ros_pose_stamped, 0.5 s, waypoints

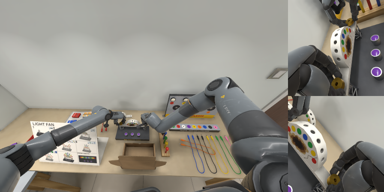R 543 -90 113, 0 0 -100, 99 12 0, 17, tips 17 30 123, 25 64 124, 6 62 124, -13 40 59. L 581 97 112, -1 2 -100, -42 91 2, 17, tips 17 -30 123, 25 -64 124, 6 -63 124, -13 -41 59. Base. Camera 132 -15 783, 73 -13 -67, -17 -99 0
right_pose: {position: {x: 0.5430, y: -0.0896, z: 0.1127}, orientation: {x: -0.664, y: -0.748, z: 0.002, w: 0.001}}
right_gripper: {position: 0.0169}
right_thumb: {thumb_x: 0.0169, thumb_y: 0.0297, thumb_z: 0.1233}
right_index: {index_x: 0.0250, index_y: 0.0637, index_z: 0.1239}
right_middle: {middle_x: 0.0056, middle_y: 0.0625, middle_z: 0.1238}
right_ring: {ring_x: -0.0133, ring_y: 0.0402, ring_z: 0.0591}
left_pose: {position: {x: 0.5806, y: 0.0973, z: 0.1117}, orientation: {x: 0.213, y: -0.977, z: -0.009, w: 0.001}}
left_gripper: {position: 0.0170}
left_thumb: {thumb_x: 0.0166, thumb_y: -0.0299, thumb_z: 0.1227}
left_index: {index_x: 0.0251, index_y: -0.0642, index_z: 0.1238}
left_middle: {middle_x: 0.0056, middle_y: -0.0626, middle_z: 0.1235}
left_ring: {ring_x: -0.0133, ring_y: -0.0406, ring_z: 0.0591}
base: {forward: 0.0000, left: 0.0000, turn_left: 0.000}

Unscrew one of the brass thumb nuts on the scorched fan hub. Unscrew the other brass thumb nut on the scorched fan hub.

right_pose: {position: {x: 0.5443, y: -0.0887, z: 0.1129}, orientation: {x: -0.271, y: -0.963, z: -0.001, w: 0.004}}
right_gripper: {position: 0.0019}
right_thumb: {thumb_x: 0.0185, thumb_y: 0.0498, thumb_z: 0.1168}
right_index: {index_x: 0.0241, index_y: 0.0552, index_z: 0.1214}
right_middle: {middle_x: 0.0056, middle_y: 0.0548, middle_z: 0.1207}
right_ring: {ring_x: -0.0132, ring_y: 0.0412, ring_z: 0.0580}
left_pose: {position: {x: 0.5809, y: 0.0955, z: 0.1122}, orientation: {x: 0.617, y: -0.787, z: -0.005, w: 0.001}}
left_gripper: {position: 0.0021}
left_thumb: {thumb_x: 0.0182, thumb_y: -0.0478, thumb_z: 0.1175}
left_index: {index_x: 0.0242, index_y: -0.0569, index_z: 0.1217}
left_middle: {middle_x: 0.0056, middle_y: -0.0553, middle_z: 0.1212}
left_ring: {ring_x: -0.0134, ring_y: -0.0422, ring_z: 0.0563}
